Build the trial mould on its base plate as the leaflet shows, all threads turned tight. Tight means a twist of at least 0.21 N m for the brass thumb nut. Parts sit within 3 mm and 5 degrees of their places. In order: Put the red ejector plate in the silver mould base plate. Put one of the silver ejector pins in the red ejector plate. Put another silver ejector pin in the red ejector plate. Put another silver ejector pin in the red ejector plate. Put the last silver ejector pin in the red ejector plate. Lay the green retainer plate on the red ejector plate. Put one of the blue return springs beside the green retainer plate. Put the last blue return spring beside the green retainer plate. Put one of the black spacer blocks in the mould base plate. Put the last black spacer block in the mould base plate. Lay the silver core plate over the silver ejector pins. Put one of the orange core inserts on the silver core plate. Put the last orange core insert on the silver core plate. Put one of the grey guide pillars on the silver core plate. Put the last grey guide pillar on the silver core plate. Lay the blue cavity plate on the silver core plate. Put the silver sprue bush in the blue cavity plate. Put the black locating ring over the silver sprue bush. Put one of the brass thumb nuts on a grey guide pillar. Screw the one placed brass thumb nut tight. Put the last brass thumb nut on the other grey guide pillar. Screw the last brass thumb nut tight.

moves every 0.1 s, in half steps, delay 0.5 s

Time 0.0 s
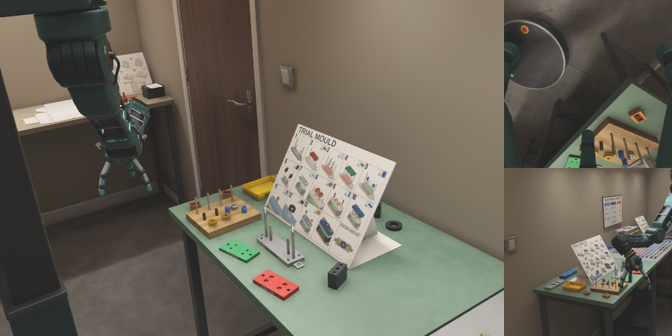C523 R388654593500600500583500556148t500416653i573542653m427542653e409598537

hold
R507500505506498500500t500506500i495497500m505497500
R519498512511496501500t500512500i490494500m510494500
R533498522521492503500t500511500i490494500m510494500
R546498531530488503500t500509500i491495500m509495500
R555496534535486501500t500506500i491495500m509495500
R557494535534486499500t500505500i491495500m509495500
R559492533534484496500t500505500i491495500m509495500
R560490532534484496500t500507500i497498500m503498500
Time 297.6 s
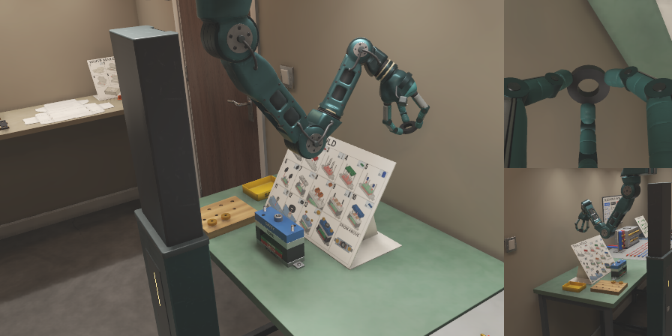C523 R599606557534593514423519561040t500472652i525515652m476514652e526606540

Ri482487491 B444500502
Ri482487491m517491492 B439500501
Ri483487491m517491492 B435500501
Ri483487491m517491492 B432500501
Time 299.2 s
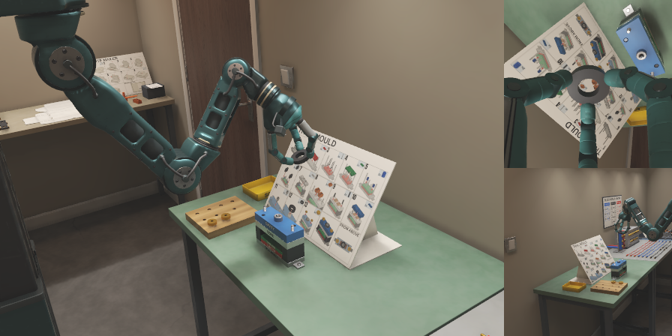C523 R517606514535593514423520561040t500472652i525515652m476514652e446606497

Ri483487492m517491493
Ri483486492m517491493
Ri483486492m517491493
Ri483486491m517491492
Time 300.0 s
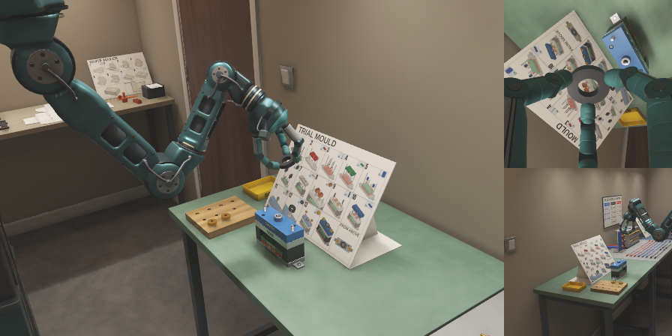C523 R512606511534593514423519560040t500472652i525515652m476514652e440606494

R497506503500502503500i483486492m516492493
R496526513499506507500i483486491m516492493
R494550527498510514500i483486491m516492493
R492576541497514521500i483486491m516492493
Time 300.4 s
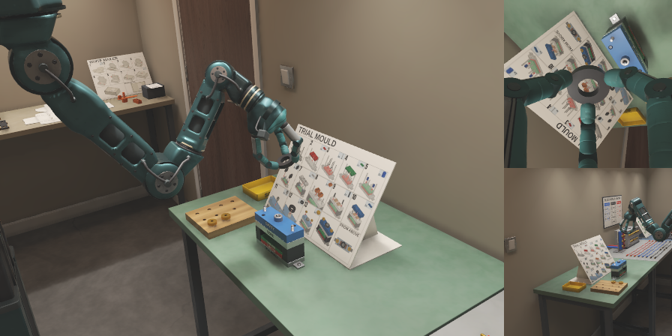C523 R512606511534593514423519560040t500472652i525515652m476514652e440606494

R491594551497518524500i483486491m516492493
R489600553495520526500i483486491m516492493
R488598551495520526500i483486491m516492493
R489596550495520526500i483486491m516492493
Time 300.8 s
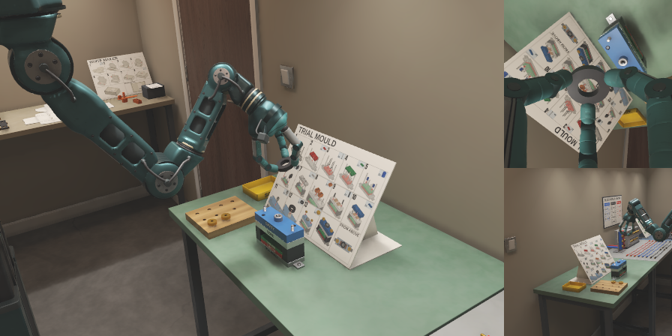C523 R511614515528595511425514564040t500472652i525515652m476514652e440606495

R490590546495518523500i483486491m516492493
R493578534495514517500t501514495i483486491m516492493
R494560521495510512500t501514495i483486491m516492493
R496536510t501514495i483486491m516492493
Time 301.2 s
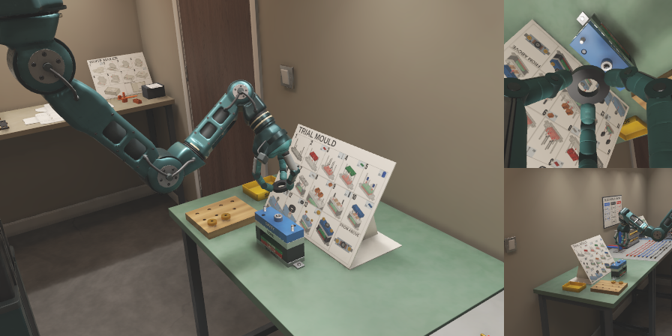C523 R509633525512599506432504573040t500472652i525515652m476514652e440604500

R499518501501500501500t501514495i483486491m516492493
R499506499t501514495i483486491m516492493
Rt501514495i483486491m516492493
Rt501514495i483486491m516492493
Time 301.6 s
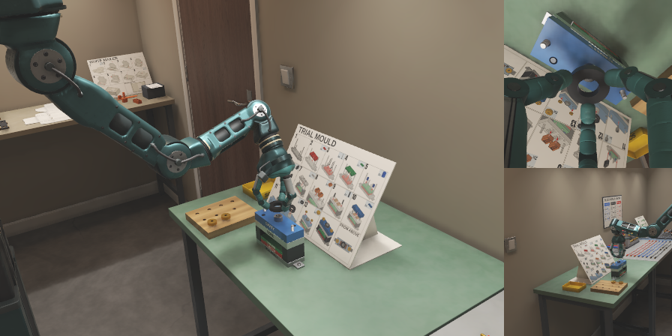C523 R507651533498600501441498581040t500472652i525515652m476514652e444598506

Rt501514495i483486491m516492493
Ri483486491m515492493
R503500500i483485491m515492493
R503504497i483485491m515492493
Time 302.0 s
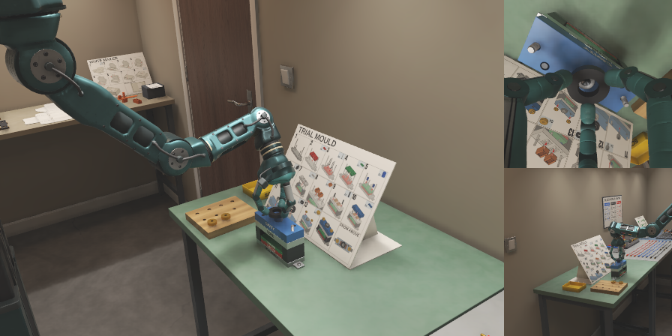C523 R506652533498600502441497581040t500472652i525515652m476514652e444598506

R503508497i483485491
R501510499i483485491
R500510500t501514495i483485492m515492494
R500510500t501514495i483485491m515492494
R500510500t501514495i483485491m515492494
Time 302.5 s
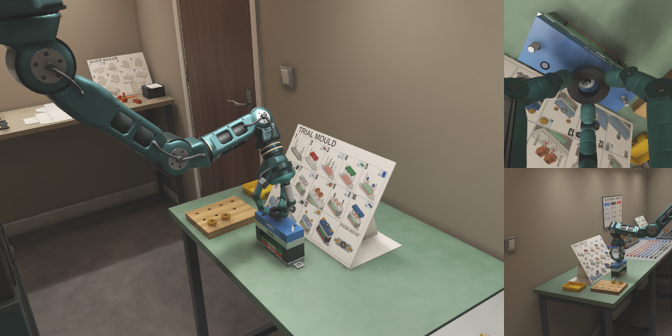C523 R507653533498600502441498581040t500472652i525515652m476514652e444598506

R500510500t501514495i483485491m515492494
R500510500t501514495i483485491
R500510500t501514495i483485491m515492494
Rt501514495i483485491m515492494
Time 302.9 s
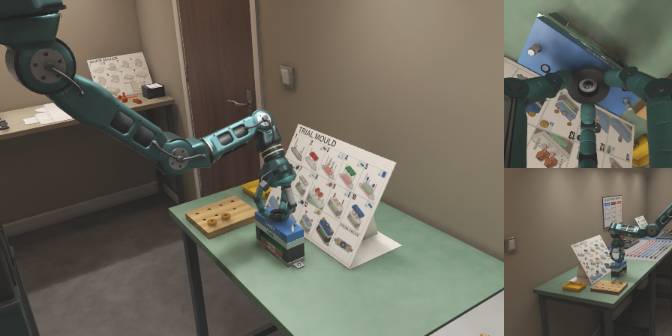C523 R507655532498600502441497581040t500472652i525515652m476514652e444598506

Rt501514495i484485491m515492493
R500504500499500501500t501514495i483485491m515492493
Rt501514495i483485491m515492493
Rt501514495i484485491
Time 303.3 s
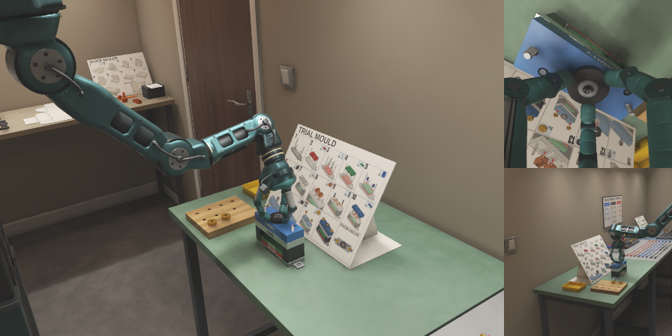C523 R507657532498600502441498581040t500472652i525515652m476514652e445597506

Rt500508497i490491495m509495496
Rt500501500i498498500m502499500
Rt500499500i501500500m499500500
Rt500498500i501501500m499501500
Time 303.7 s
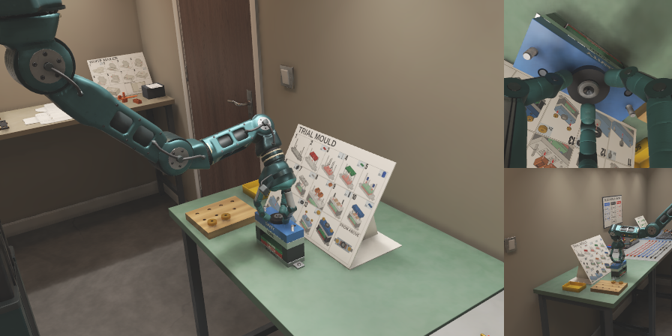C523 R507657532498600501441498581040t500472652i525515652m476514652e445597507

Rt500498500i501501500m499501500
Rt500497500i501501500m498501500
Rt500493501i504502500m495503500
Rt500492501m494503500
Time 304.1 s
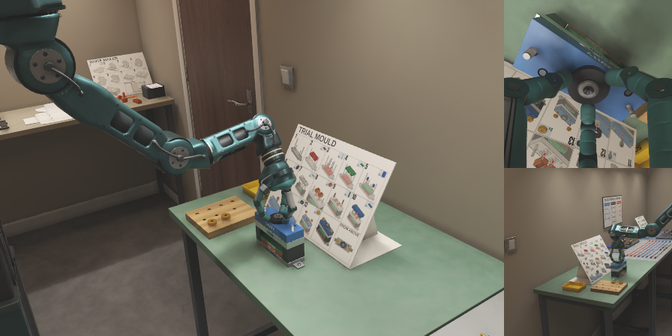C523 R507657532498600501441498581042t500471652i527515653m475515652e445597507

Rt500492501m495503500
Rt500493501i501500500m498501500
R496496502
R486478506500498500500
R471462517500492500500t500504500i496498500m503498500
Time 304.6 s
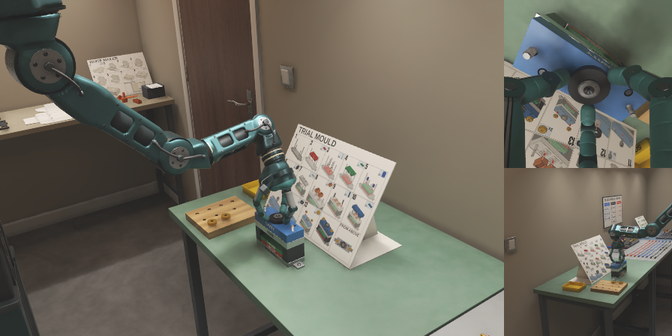C523 R507657532498600501441498581051t500467652i530518653m470517652e445597507

R445460533500486500500i495497500
R424472547500482500500t500506500m504498501
R416492553500478500500t500505500i497498500m504498501
R417514551499478499500t500503500i499499500m501500500
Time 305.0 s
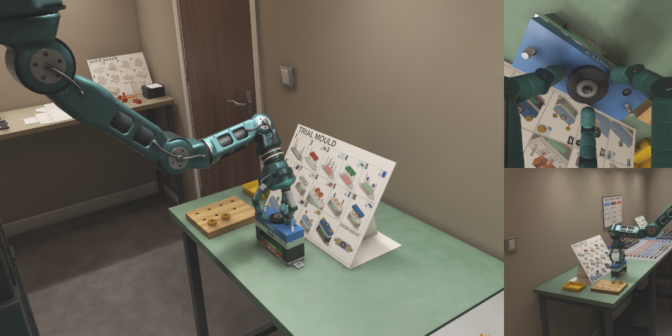C523 R506655533498600501440498580058t500461653i531518653m468518652e444598507

R417532551499478499500t500505499i494496498m505497498
R417544551500480500500t500501500i499500500m502499500
R415550550501480501500t500503499i496498499m504497499
R417552548500480500500t500500501i502501501m499500501
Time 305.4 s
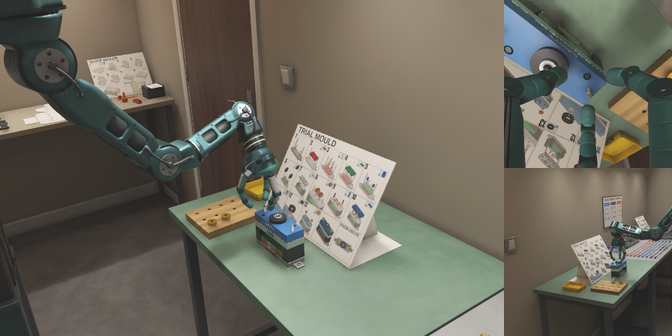C523 R491649542499600501431499572047t500467653i526515653m472516653e434603508

R420550548500480500500
R429542544500482500500
R450530530500486500500
R472518518501492501500
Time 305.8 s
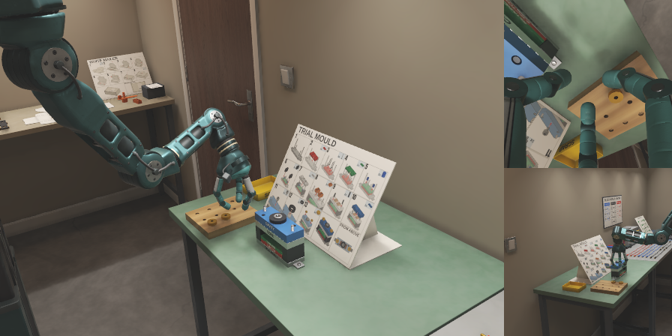C523 R473658553499600500420500560040t500470652i523514652m476514652e423607509

R489508506
hold
R500500500500500500500
hold
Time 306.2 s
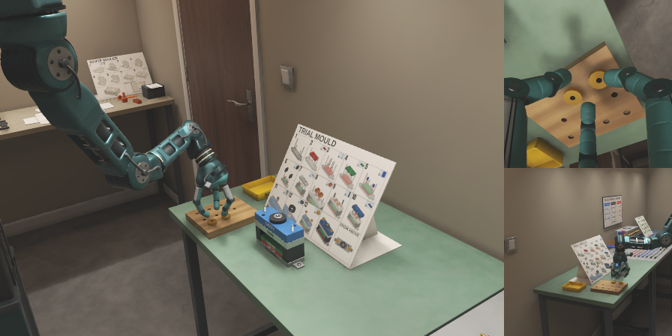C523 R458667563500600499413501549042t500471653i525514653m475515653e416608512

hold
R500508500
R500516500
R500522500
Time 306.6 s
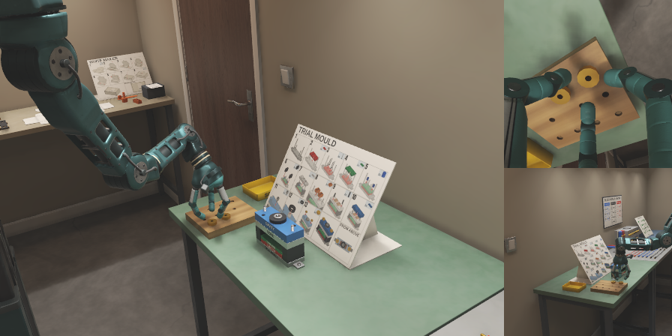C523 R457668563500600500412500548042t500470653i525514653m475515653e415609512

R500524500501500499500
R500524500
R500520500
R500514500
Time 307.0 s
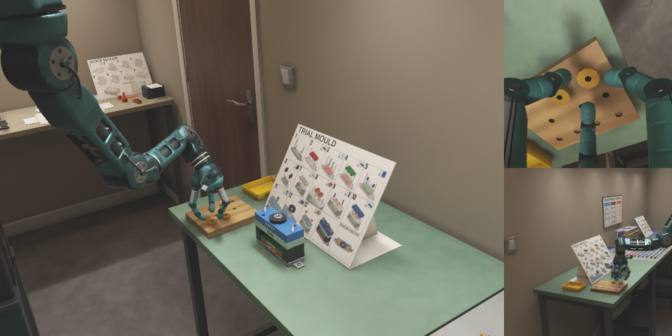C523 R457670564500600500412500548042t500470653i525514653m475515653e415608512

R500508500
R500504500
hold
Rt500500499
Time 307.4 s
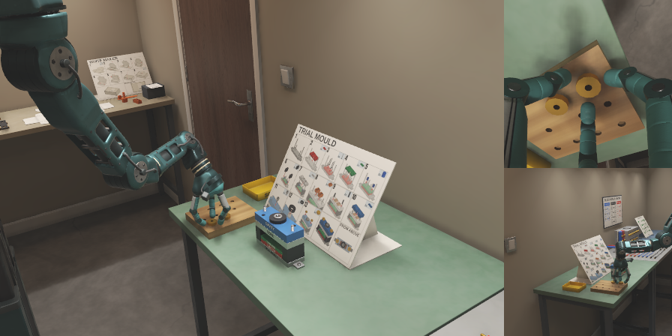C523 R457675564500600500412500548042t500470653i525514653m475515653e415608512

Rt500505499i497498500m503498500
Rt500506500i495497500m505497500
Rt500505500
Rt500505500i495497500m505497500
Rt500505500i495497500m505497500
Rt500505500i495497500m505497500
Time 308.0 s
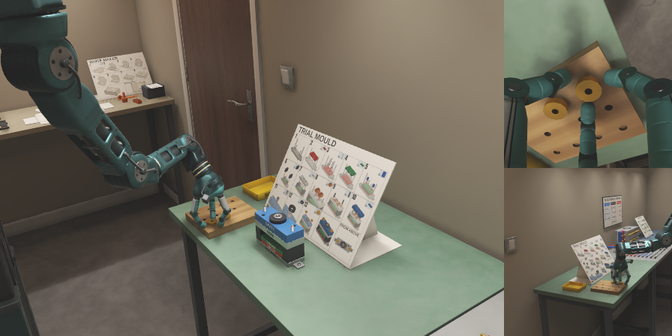C523 R457676564500600500412500548040t500472652i524514653m475514653e415608512

Rt500501499i498499499m502499499
Rt500505497i493496496m507496496
Rt500510495i487492492m513492492
Rt500513494i483490491m517490491
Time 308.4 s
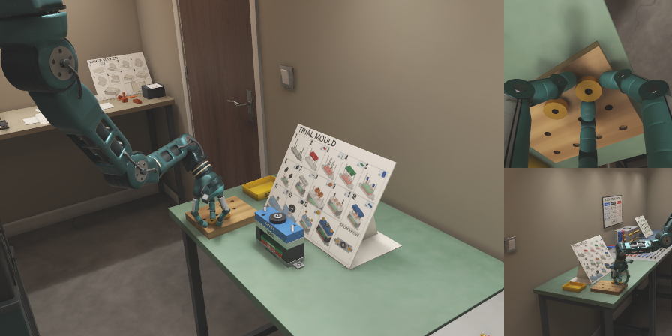C523 R457676564500600500412500548027t500479653i519511653m481511653e415608512

hold
R500494500t500513494
R500490500i485491492m515491492
R499484499
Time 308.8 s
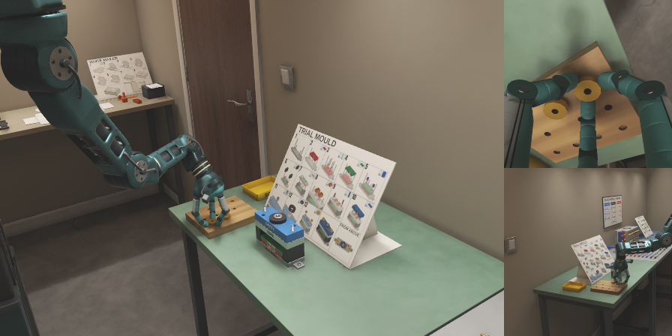C523 R457676564500600500412500548024t500480652i517510652m482510652e415608512

R499480499
R500480500
R500486500
hold
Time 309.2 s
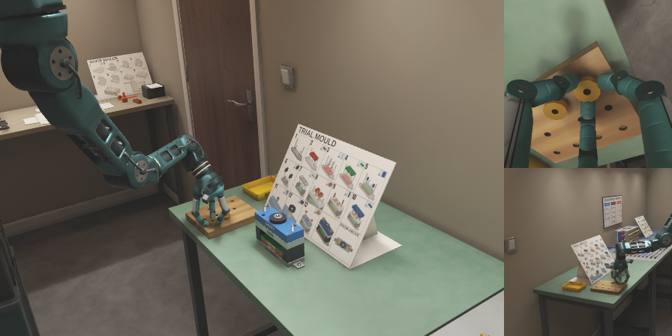C523 R457675564500600500412500548023t500480652i517510652m483510652e415608512

R501498501
hold
hold
R503482497
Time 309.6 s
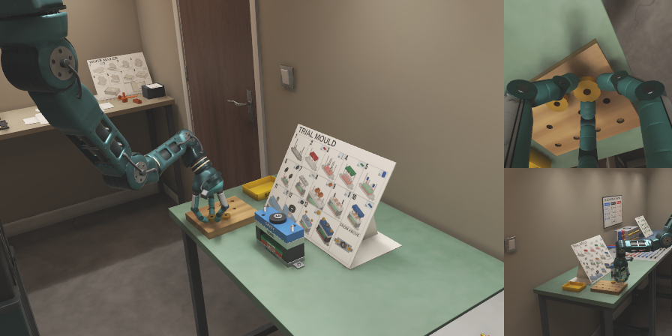C523 R457672564500600500412500548023t500480652i517510652m483510652e415609512

R510464495500502500500
R528454488500506500500
R550450478500510500500
R573454472499514501500
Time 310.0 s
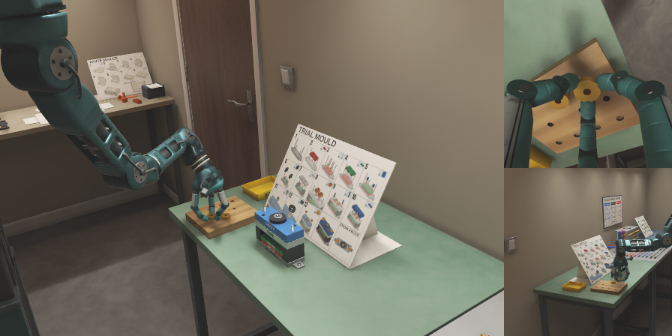C523 R457671564500600500412500548023t500480652i517510652m483510652e415609512

R587462466499516501500i485490492m514490492
R592464463500516500500i486490492m514490492
R592466463499516499500i486490492m514490492
R589468463499518499500i486490492m514490492
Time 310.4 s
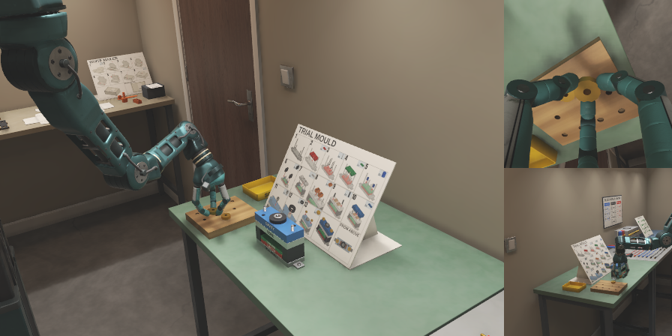C523 R461663562500600500414500550023t500480652i517510652m483510652e418608511

R584470466500516500500i486490492m514490492
R566484474500512500500i486490492m514490492
R546498483499508499500i486490492m514490492
R522508491i486490492m514490492
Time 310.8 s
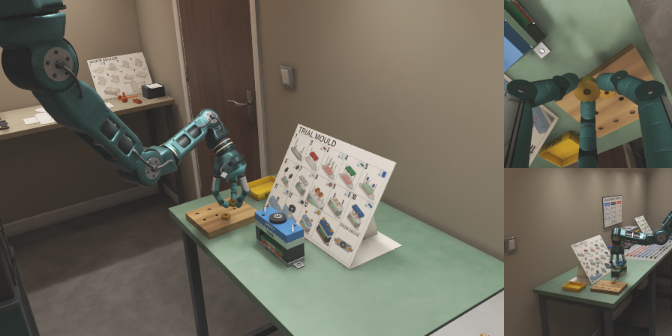C523 R482654553500600500421500561023t500480652i517510652m483510652e428604512

R506508497i486490492m514490492
R499506499i486490492m514490492
Ri486489492m514490492
R500500500500502500500i486489492m514489492
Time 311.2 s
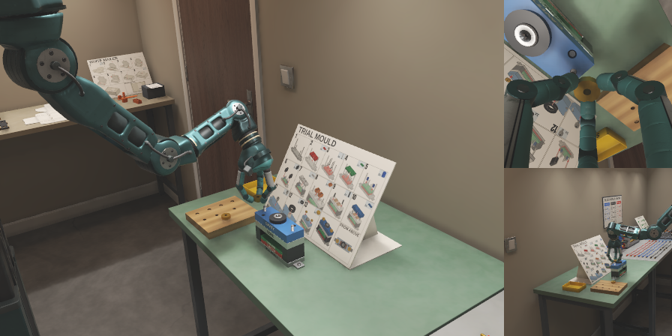C523 R496650547499600500427500568023t500480652i517510652m483510652e438598513

Ri486489492m514489492
Ri486489492m514489492
Ri486489492m514489492
R500500500i486489492m514489492
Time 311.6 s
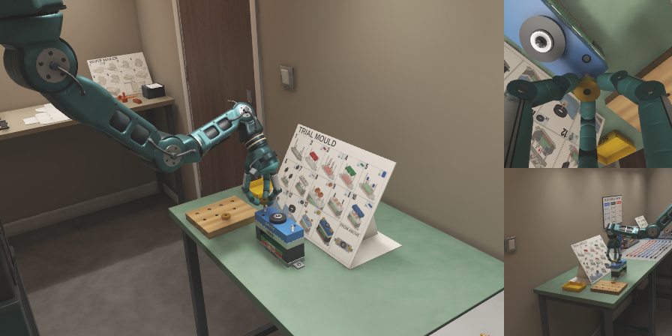C523 R497652547500600499428500569023t500480652i517510652m483510652e438598512

R500502500i486489492m514489492
R500506500i486489492m514489492
R500508500i486489492m514489492
R500510500t500514494i486489492m513489492
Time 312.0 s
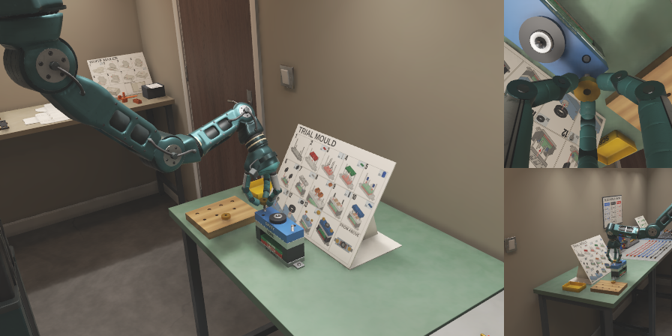C523 R497652547500600499428500570023t500480652i517510652m483510652e438598513

R500508500i486489492m513489492
R500508500i486489492m513489492
R500508500t500513494i486489492m513489492
R500510500i486489492m513489492
R500508500i487489492m513489492
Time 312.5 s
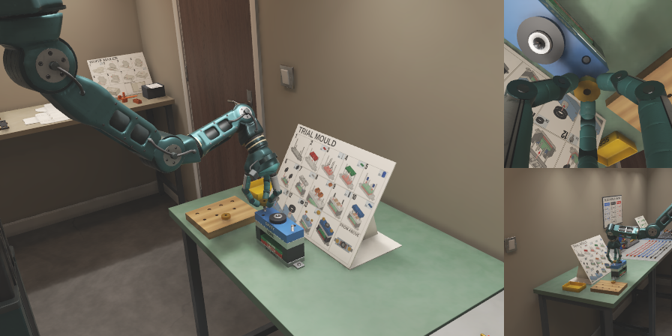C523 R497653547500600499428500570023t500480652i517510652m483510652e438598513

R500504500i487489492m513489492
Ri486488492m513489493
Ri487488492m513489493
Ri487488492m513489493
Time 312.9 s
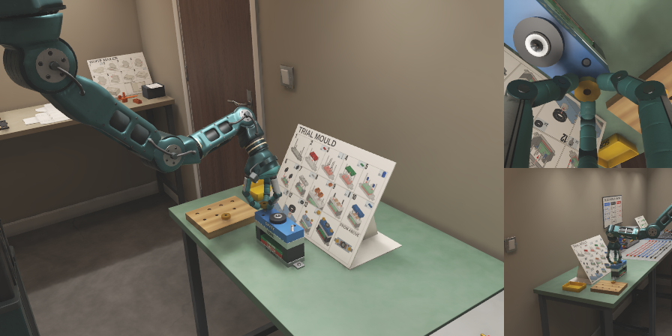C523 R497656547500600499428500570023t500480652i517510652m483510652e438598513

Rt500510496i490491495m510491495
Rt500503499i496497499m503497499
Rt500499500i501500500m499500500
Rt500499500
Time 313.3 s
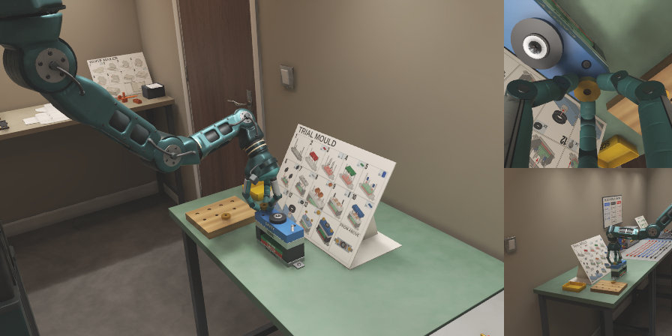C523 R497656547500600499428500570026t500478652i518510653m482511652e438598513

Rt500498500i501501500m499501500
R501502501t500498500i502501500m498501500
Rt500495500i506503500m495503500
R500500500t500495500m495503500
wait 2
R500500500500498500500
R501500501500492500500
R504498501500484500500
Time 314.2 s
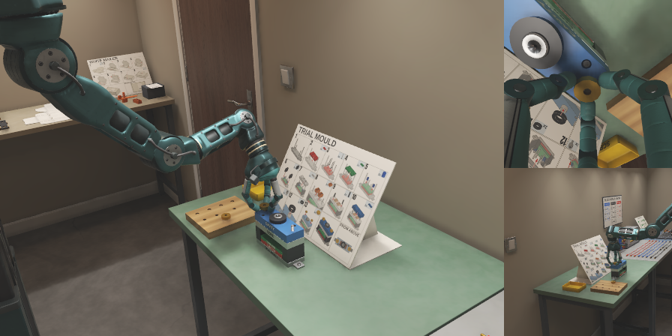C523 R498656547500600499428500570034t500474652i522512652m479512652e438598513

R506498503500476500500
R507498504503468500500
R509498505503464500500
R509498505500464500500
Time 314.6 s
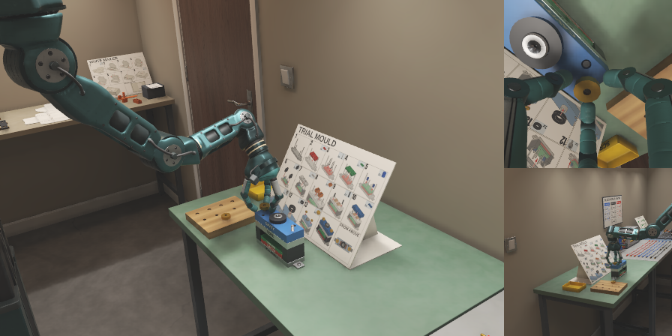C523 R498656547500600499427500569039t500472652i524514652m476514652e438598512

R507498504500468500500
R506498508501474499500
R498498523501486499500i497498499
R493498537
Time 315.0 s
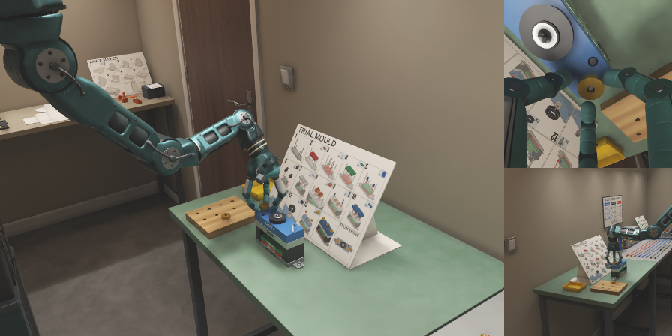C523 R499656548500600500413500550040t500472652i525515653m476514652e437600510

R506498541i493496498
R524500533i492495498
R542500514i491495497
R551500490500500500500i490494497
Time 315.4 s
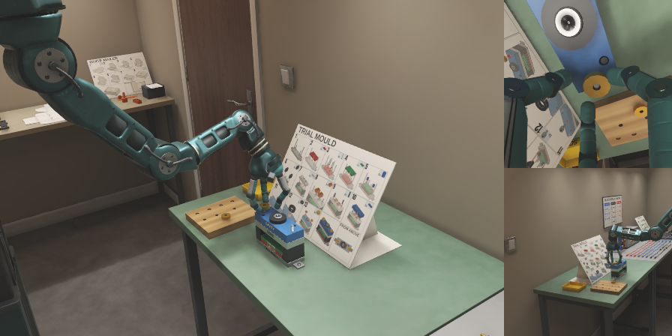C523 R500656550500600500405500533043t500472652i529517654m476514652e436601509

R545500460
R528502444
R497500451i502501501
R469500469i504502502
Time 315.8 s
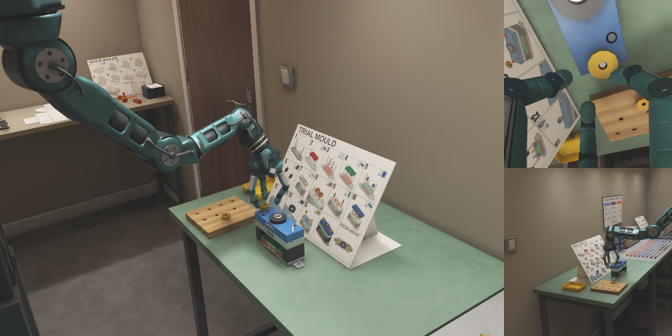C523 R501655556500600500405500532042t500472652i528516653m476514652e440595515

R455500499i505503502
R456500524
R467502538
R482502546i498499499
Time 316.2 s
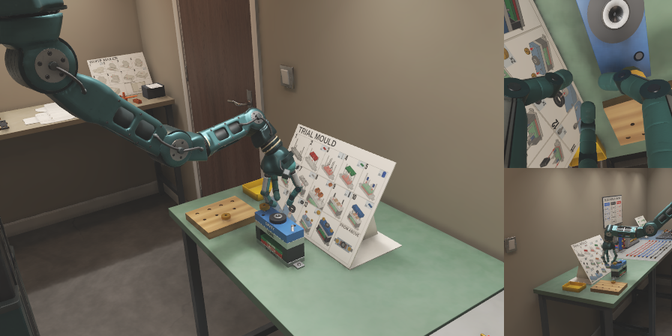C523 R509656548499600500405500533035t500472652i519511651m476514652e442598510

R504500545i495497498
R525498537i494496498
R542498514i492495497
R549498488i492496498
